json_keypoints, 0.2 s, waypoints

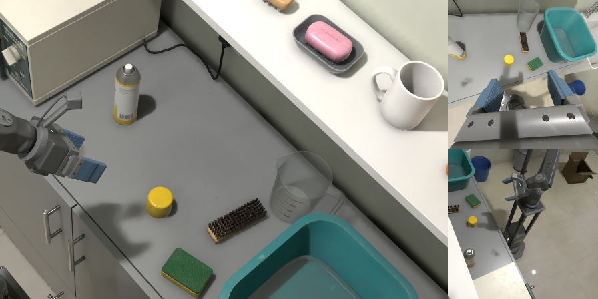R 272 58 330, 65 -41 -64, -19 -90 38, 82. Camera -108 -448 1404, 46 29 -84, 72 -68 16
{"arm": {"points": [193.5, 106.9, 406.4, 281.6, 104.4, 310.4, 262.5, 12.1, 349.4]}}

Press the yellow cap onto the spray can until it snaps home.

{"arm": {"points": [253.0, 115.1, 344.4, 345.8, 88.6, 258.4, 302.1, 8.9, 289.3]}}
